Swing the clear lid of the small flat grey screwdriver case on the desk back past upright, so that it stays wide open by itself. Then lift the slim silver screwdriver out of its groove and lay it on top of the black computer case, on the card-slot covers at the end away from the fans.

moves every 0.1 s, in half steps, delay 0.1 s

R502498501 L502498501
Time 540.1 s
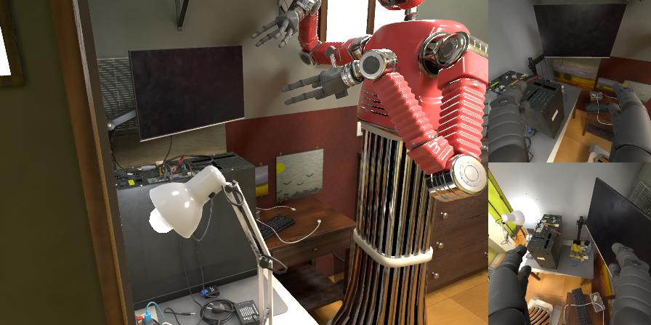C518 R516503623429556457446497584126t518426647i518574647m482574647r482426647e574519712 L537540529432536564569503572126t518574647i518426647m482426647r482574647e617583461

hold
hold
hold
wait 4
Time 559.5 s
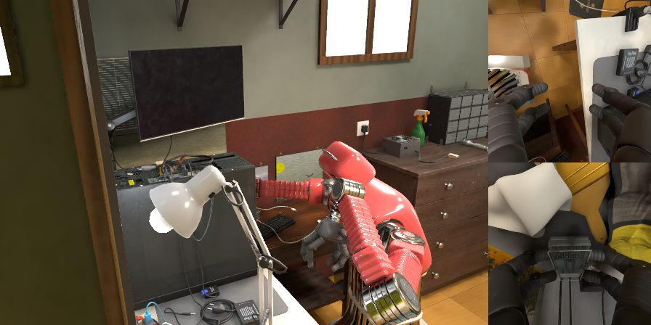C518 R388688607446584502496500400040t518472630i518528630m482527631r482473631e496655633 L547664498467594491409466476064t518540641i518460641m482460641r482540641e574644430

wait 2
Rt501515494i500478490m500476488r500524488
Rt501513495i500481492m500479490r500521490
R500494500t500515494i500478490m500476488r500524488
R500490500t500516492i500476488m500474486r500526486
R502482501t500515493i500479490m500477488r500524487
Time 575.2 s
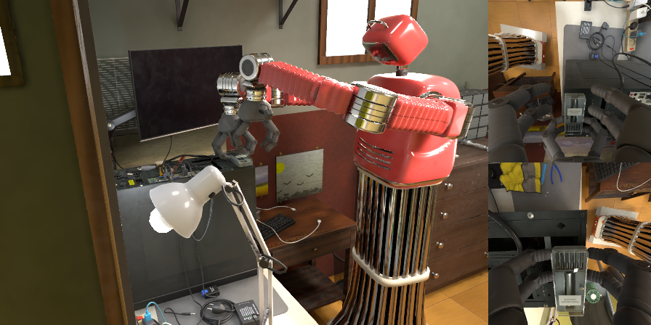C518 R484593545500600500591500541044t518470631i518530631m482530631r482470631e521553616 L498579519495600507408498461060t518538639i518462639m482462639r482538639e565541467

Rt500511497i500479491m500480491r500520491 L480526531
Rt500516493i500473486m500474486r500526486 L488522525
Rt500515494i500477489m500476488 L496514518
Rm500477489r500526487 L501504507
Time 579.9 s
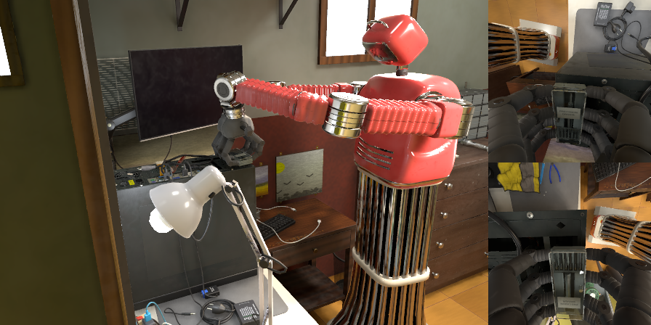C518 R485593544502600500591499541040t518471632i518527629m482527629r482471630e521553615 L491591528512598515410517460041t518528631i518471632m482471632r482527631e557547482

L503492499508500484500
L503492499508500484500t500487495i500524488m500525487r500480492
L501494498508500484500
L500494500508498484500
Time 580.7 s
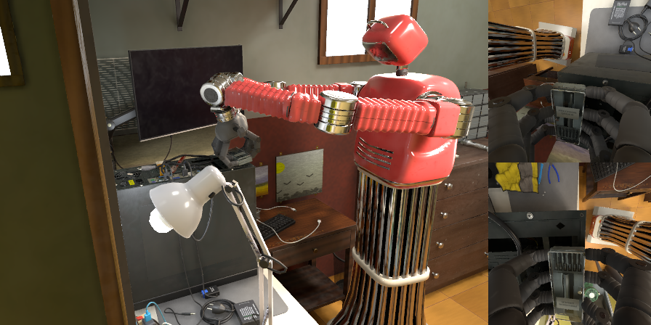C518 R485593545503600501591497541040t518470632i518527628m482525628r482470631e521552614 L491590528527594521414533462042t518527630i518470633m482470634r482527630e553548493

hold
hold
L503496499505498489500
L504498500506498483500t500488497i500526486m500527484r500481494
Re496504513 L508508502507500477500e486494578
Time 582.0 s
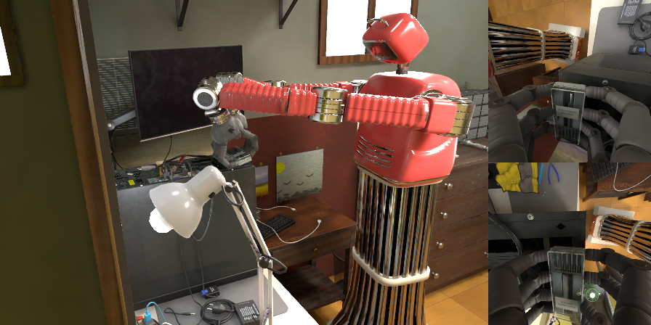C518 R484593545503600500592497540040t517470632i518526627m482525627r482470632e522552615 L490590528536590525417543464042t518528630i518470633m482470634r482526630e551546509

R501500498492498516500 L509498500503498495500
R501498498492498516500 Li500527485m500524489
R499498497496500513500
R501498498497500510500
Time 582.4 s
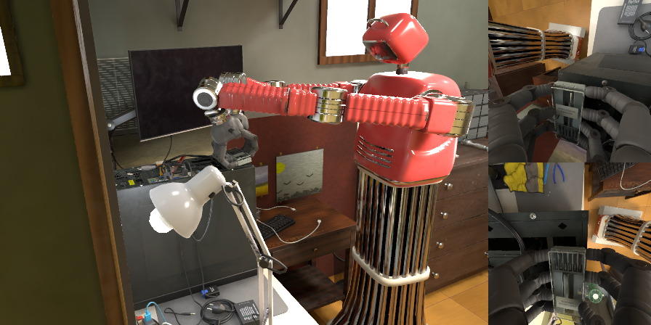C518 R484593544496600498591504540040t518471631i518526628m482526628r482470631e521552618 L490589528535590525417543464043t518528630i518469635m482471633r482526630e551546509

hold
hold
L508500502500500500500t500491498i500522488m500519491r500485494
Ri499480495r499528482 L511500501498500504500t500497500i500508497m500507498r500494499e511486432
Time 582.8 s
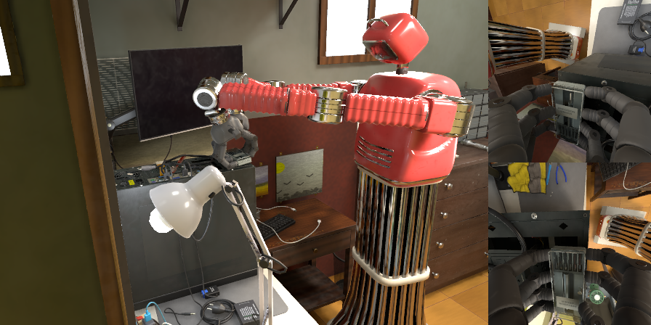C518 R484593544495600497591506540040t518471631i518526629m482526628r482471631e521552618 L490590528535590525417543464043t518528630i518469635m482471633r482526630e551546509

R504498496498500504500 L513500500497498505500t500501500i500500501m500500501r500500501
R504496500i499478493m499479494r499526484 L513502502496498509500i500499502m500500501r500501500
R506494505499500502500t501514493i499475489m499475490r499523487 L511504505494500517500t500503500i500498503m500494504
R508496506500500500500i499474487m499473488 L511506505492500521500m500497502r500502500
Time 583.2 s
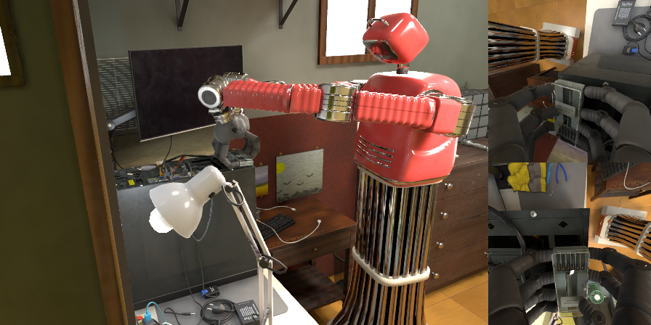C518 R484593544494600497591507541040t518473628i518530632m482530632r482474628e521553619 L491590528529593522415535462043t518528630i518469635m482473634r482525630e554542495

R513494506501500498500 L516506503491500522500i500498503
R516490508 L519506507491500518500m500497502
R518486509501500498500 L521504508493500510500i500500499m500497503
R514486507 L515504505i500502498m500497504
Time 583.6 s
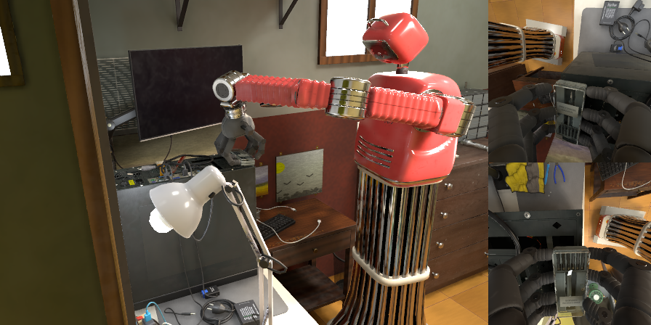C518 R486593545495600497591506540041t519473628i518529632m482529633r482473629e521553620 L494590529514598517410520460048t518530630i518466638m482472632r482527630e558538482

Rt499513495 L508504502498500504500i500502496m500496504
Li500503496m500496505
L503506499i500502496m500495505
Li500502496
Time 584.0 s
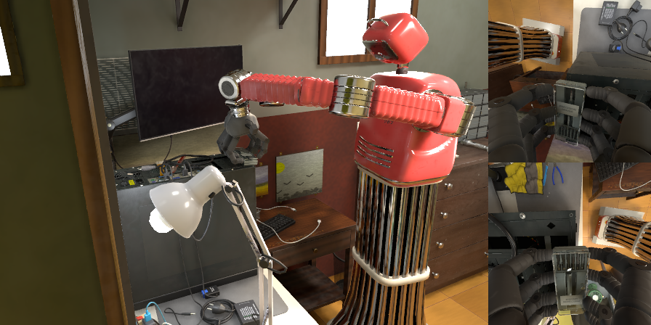C518 R488592546495600498591506540040t519473628i518529632m482529633r482473629e520553621 L495589530512598516410518460045t518530630i518469635m482472633r482527630e560536480

Rm500474486r500523488 Lm500494505
hold
Lm500493505
hold
L504506500
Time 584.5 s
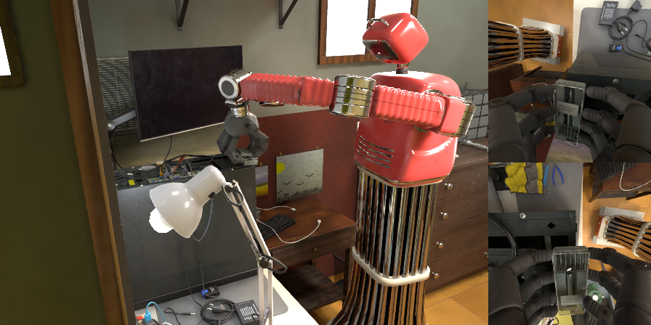C518 R488592546495600498591506541040t519473628i518529632m482529633r482473629e520553621 L495589530512598516410518460043t518530630i518471631m482471634r482527630e560536480

L504494502t500503503i500497505m500491507r500504500
L502480501i500496507m500499502r500504501
R504494502 L504484502498500504500t500503503i500496506m500503499r500504501
L504494502497500505500t500502502i500498501m500505495r500503502
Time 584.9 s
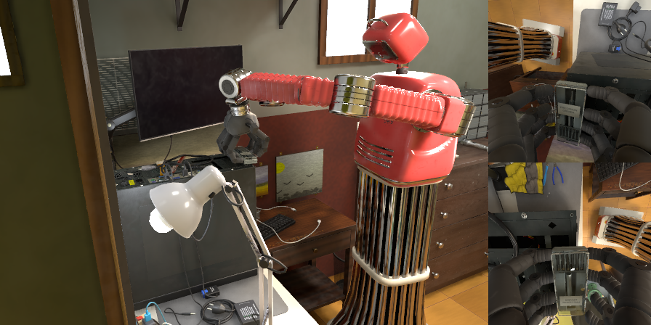C518 R488592546495600498591505540040t518472629i518528631m482528632r482473629e520552621 L495588530512598515410517460048t518532632i518468635m482462641r482530630e560536480

Rt500513495i500475487m500474486r500523489 L501502498i500498499m500502495r500505505
L501506498i500498499m500499497r500504505
L502508501t500502502m500497499
L502506501
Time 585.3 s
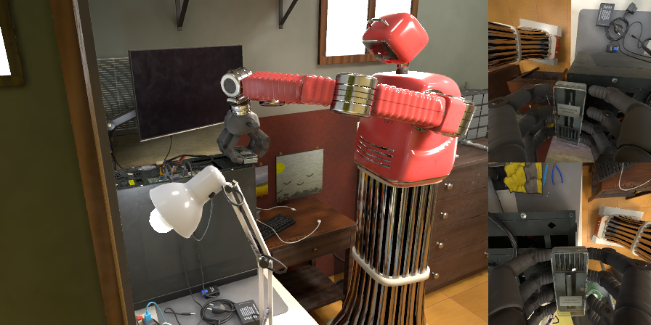C518 R488592546495600498591505540040t519472629i518528631m482528632r482473629e520552621 L495589530510598514410515460052t518534634i518466636m482467636r482535634e560536479

Li500499500
Lt500501500
hold
hold
L504498502500502500500t500497496i500502496m500502496r500497496
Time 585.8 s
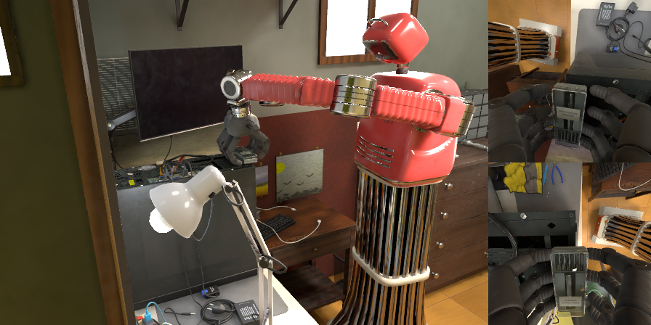C518 R488592546496600498591505540040t519472629i518528631m482528631r482472629e520552621 L495590530510598514410515460056t518536636i518465636m482465636r482536636e560536479

L503502504t500495495i500505495m500504495r500495495
Lm500505496r500495496
L501502503i500504498m500505498r500495498
L502500501t500499499i500504499m500504499r500496499
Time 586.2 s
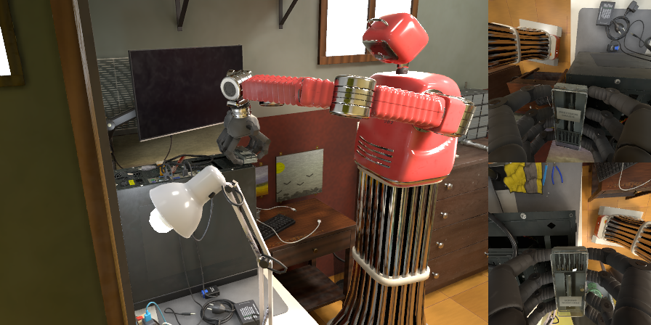C518 R488592546496600498591505540040t519472629i518528631m482528631r482472629e520552621 L495591530510598514409515461047t518531631i518469631m482469631r482531631e560537479

Lt500499500i500505500m500499500r500495500
Lt500497500i500500499r500500499
Lt500498501i500505498m500506498r500495498
Lt500492498i500515493m500517493r500485493
Lt500486495i500525488m500525488r500476489
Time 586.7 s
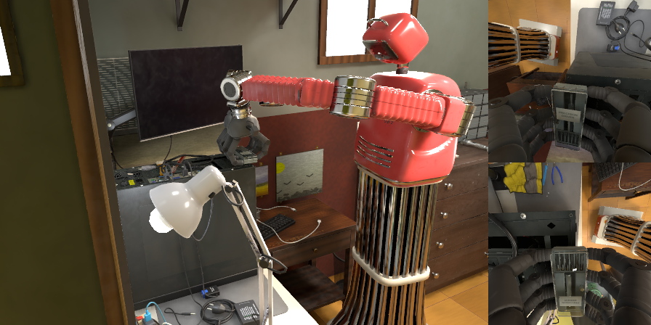C518 R488592546496600498591505540040t519472629i518528631m482528631r482472629e520552621 L495591530510598514409515460045t518530631i518470631m482469631r482530630e560537479

Lt500484494i500525488m500525488r500474488
hold
Li500523489m500523489
hold
L502496501501500498500
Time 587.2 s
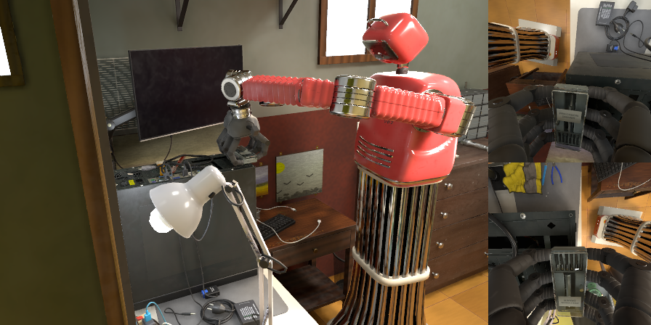C518 R488592546496600498591504540040t519472630i518527630m482527631r482472630e520552621 L495591530509599514409514460041t518529631i518473629m482472630r482529630e560537479

R502498501498498504500 L502496501504500493500
R503498499497498505500 L502496501505500489500
R502498501496500507500 L502496501506500487500
R502496501496500507500t500514495i500477490m500477488r500525488 L504496502506502487500
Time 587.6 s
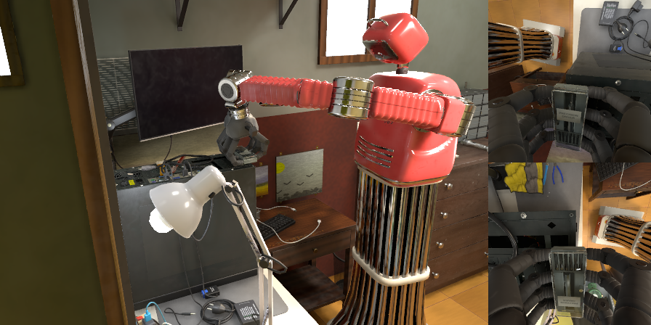C518 R488592546495600497591506541040t519471630i518527630m482527630r482471630e520552622 L495591530514598516410519460041t518529631i518473630m482472630r482529630e559537480

R502496501496500507500 L504496502504502487500
R503496499497500510500 L504496502507500486500
R503496499497500510500t500516493r500527486 L504498502507500486500
R501496498496500509500 L504498500507502486500
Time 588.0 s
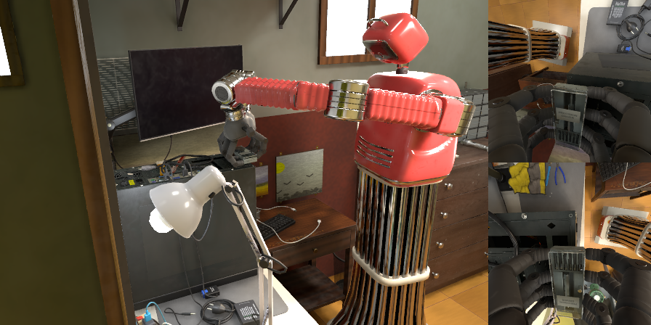C518 R488592546491600496591509540041t519470632i518527629m482527629r482470632e520553623 L495591530521596519412527461041t518529630i518472631m482471631r482529630e557539484

R500496500496500509500 L505496503508502484500i500525487m500526487r500475489
R502496501495500511500 L505496503506500483500
R502496501495500511500t500516491i500480492m500479491r500527484 L504498502505500485500
R500496500496500509500i500481494m500480493 L504500502507502486500
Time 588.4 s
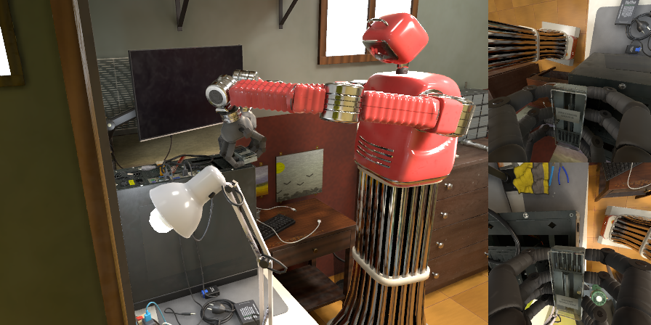C518 R488592546488599494591514540040t519470633i518525627m482525627r482470632e520553625 L495591530529593522415536462041t518528630i518471631m482471632r482529629e556541488

Ri500482496m500481495
R500498500 L505502503
L505502503504500493500
Lt500487496i500526486m500527485
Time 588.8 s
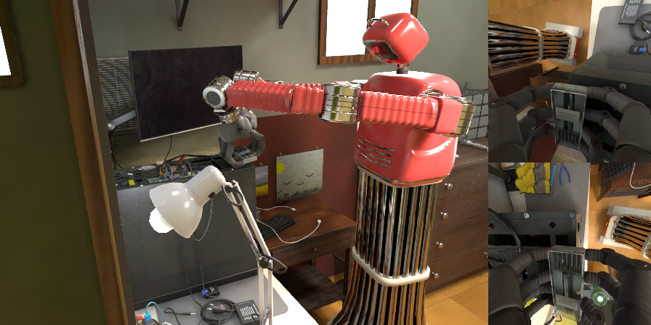C518 R488592546487599494590515540040t520470633i518526627m482525627r482470633e520553626 L495590530531592523415538463041t518528630i518471631m482471632r482529629e555542491

hold
Rt499518490m500482496r500528483
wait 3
Ri500482497m500482497r500528482
Lm500527484r500476490
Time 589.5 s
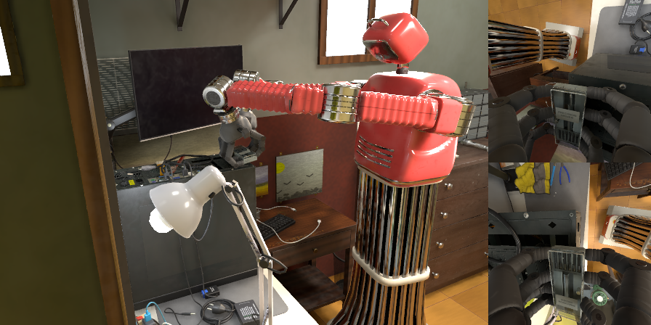C518 R488592546487599494590514540040t520470633i518526627m482525627r482470632e520553626 L495590530532592523416539463041t518528630i518471631m482471632r482529629e554542491

hold
Rt499518489r500529481
R503496499 L508502502501502498500
R506494501501500503500 L512500504497502505500
R510492503501500498500 L515496505496500513500
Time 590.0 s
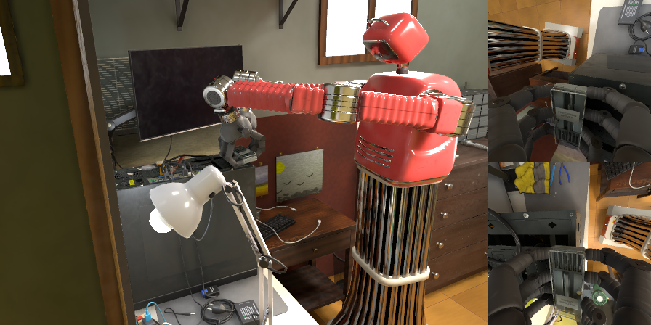C518 R488592546487599494591514540040t520470632i518526628m482526628r482470632e520553625 L495590530530593522415537463041t518528630i518471631m482471632r482529629e555542489

R513490504502500496500t499516490i501481495m501481495r501527484 L515492505493500519500
R513490506502500496500t499508497i500490498m500489498r500514494 L514490507493500519500
R511492505502500496500t500499502i500498499m500498499r500499502e500490500 L513492506494500517500
R508494502502500496500t501498502i500498499r500498502e502488505 L508492502496500512500m500525487r500475490
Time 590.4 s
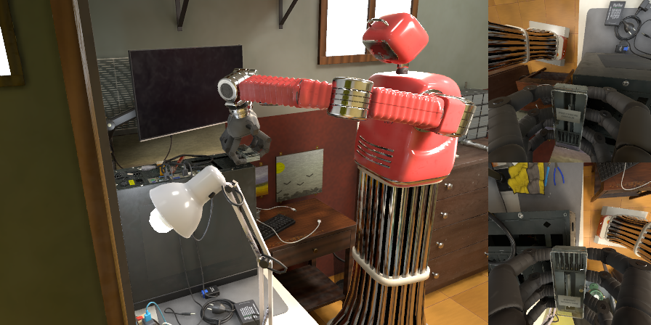C518 R490591547492600496591508540040t519472630i518528631m482528631r482472631e520552624 L498590531516597516410521461041t518529631i518472630m482472630r482529630e559537480

Rt501498501i500499499m500499498 L504494500498500504500t501485494i500523489m500523488r500474489e504492496
Rm500500499r500499500 Lt501484493i500521491m500522490r500474488e502492501
Rt500498499i500500499r500499499
R503500504499500497500t500495502i500504502m500504502r500495502
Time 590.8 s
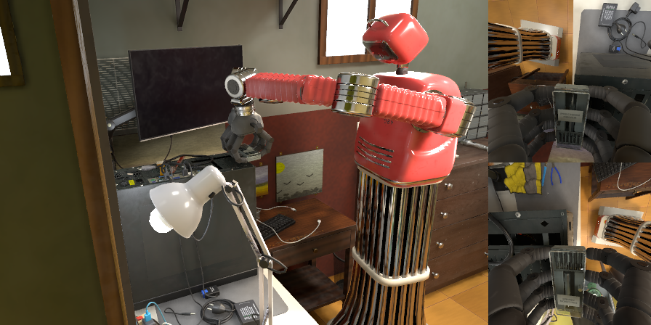C518 R491590547494600497591506540044t520469633i518529630m482529630r482468633e520550624 L498589531510599514409515460040t519530632i518474628m482474629r482530631e561535478

R502500501500500491500t499494503i500508505m500508506r500494504
R502498501501500485500t499497503i500508506r500496504
R504498502502500483500t499500501i500504504m500504504r500499502
R504498502501500489500i500501501r500501500 Lt499483492i500521492m500521491r500473487
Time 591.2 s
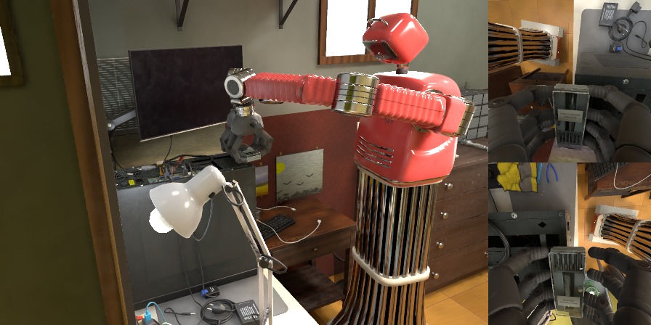C518 R491591547500600497592501540056t519463635i518535635m482535635r482463636e520550623 L498590532511598514409515460040t519530632i518474628m482474629r482530631e561535478

R502498501500500496500
R502496501
hold
Rr500501500
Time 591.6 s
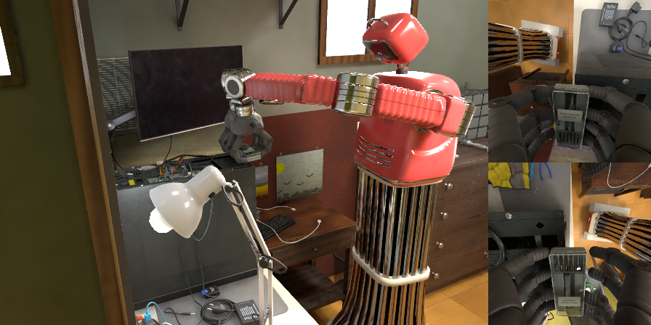C518 R491591548506600498591495540055t519465635i518536636m482536636r482464636e521551622 L498590532511598514409515461040t518530632i518474629m482473629r482529631e561535478

R503498499499500497500t500504496i500496495m500496495r500504495e501492503
R503502499499502493500t500504498i500496499m500496499r500505499e501488498
R502502501501502494500t500508498i500488497m500488497r500512497
R502498501500500496500t500500499i500498498m500499498r500501498
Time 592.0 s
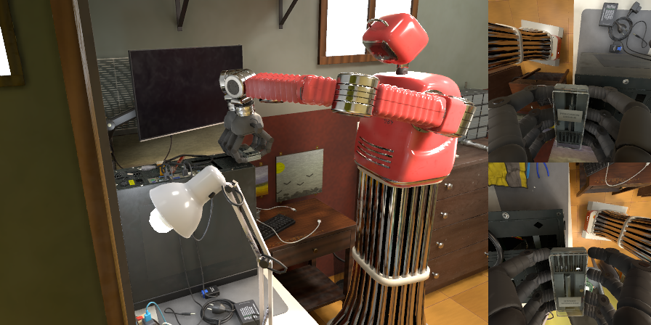C518 R491591547509600497592492540048t519468633i518533633m482532634r482468633e521549621 L498590532511598514409515461040t518530632i518474629m482473629r482529631e561535478

Rt500500499i500498497m500498497r500497500
R502496501500500500500t500500501i500498499m500498499r500504499
Rt500509499i500486496m500486496r500516495
Rt500516496i500477491m500477491r500526489
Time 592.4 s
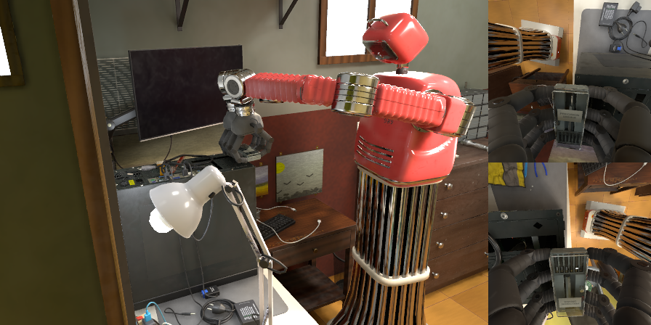C518 R491591547511599497591491540044t519469633i518529632m482529632r482469633e521549621 L498590532511598514409515461040t518530632i518474629m482473629r482529631e561535478

Rt500515495i500477490m500477490r500525489 Lt500483491i500521492r500474486
hold
Rr500523490
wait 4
Lt500488494i500515496m500516495r500480491
Lt500496498i500505499m500505499r500494498
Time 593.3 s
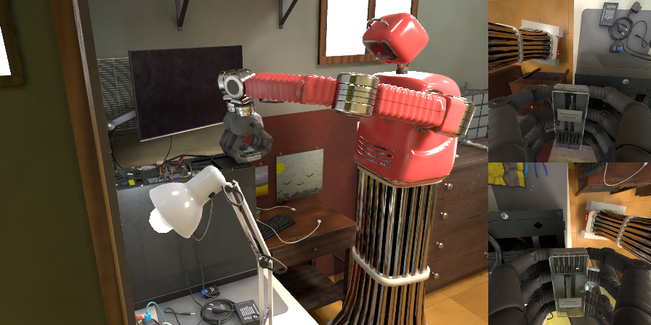C518 R491591547511599498591491540040t519471633i518527631m482527631r482471632e521549621 L498590532511598514409516460040t518529632i518474629m482473629r482529631e561535478

Lt500501500i500501500m500501500r500500501
Li500500499m500500499
Li500500499r500500499
Lt500500499i500499500m500500499r500500499
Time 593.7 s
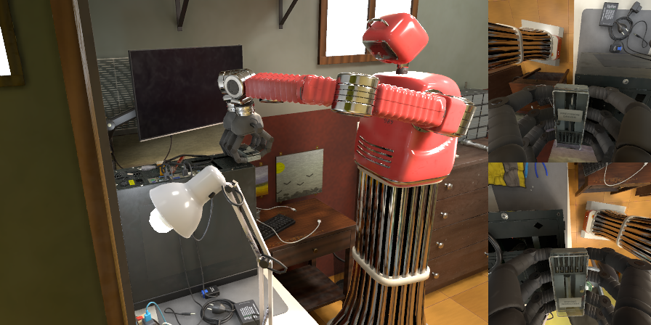C518 R491591547510599498591491540040t519471633i518527631m482527631r482471632e521549621 L498590532511598514409516461044t518532632i518472629m482472630r482531632e561535478

Lt500503500i500497500m500497500r500502500
Lt500507505i500492507m500492506r500506505
Lt500510510i500490512m500489512r500509510
Lt500505508m500492510r500508509
